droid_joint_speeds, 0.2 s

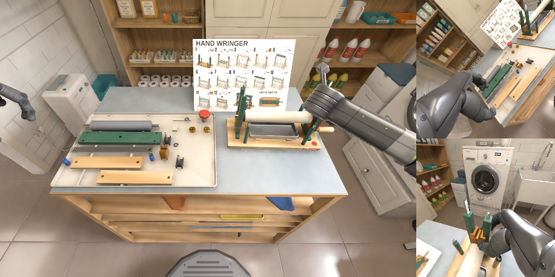R joints 60 52 -66 97 22 -96 141, 563 -400 983, 57 -4 -82, -3 -100 3, 20, tips 16 27 124, 23 63 125, 7 62 125, -10 43 56, -22 42 51. L joints 135 98 -103 122 97 -82 6, 332 398 1163, 0 0 -100, -94 34 0, 53, tips 15 -13 124, 24 -80 126, 7 -81 126, -10 -41 66, -22 -39 59. Torso joints 351. Base. Head 0 50. Camera 72 1 1438, 64 0 -77, 0 -100 0

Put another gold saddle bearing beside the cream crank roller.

[0.00, 0.00, 0.00, 0.00, 0.00, 0.00, 0.00, 0.75, 0.000, -0.031, 0.006, 0.001, 0.022, 0.003, 0.001, 0.024, 0.006, 0.000, 0.000, 0.000, 0.000, 0.000, 0.000, 0.00, 0.00, 0.00, 0.00, 0.00, 0.00, 0.00, 0.45, 0.000, 0.000, 0.000, 0.000, 0.000, 0.000, 0.000, 0.000, 0.000, 0.000, 0.000, 0.000, 0.000, 0.000, 0.000, 0.000, 0.000, 0.000, 0.00, 0.00, 0.00]
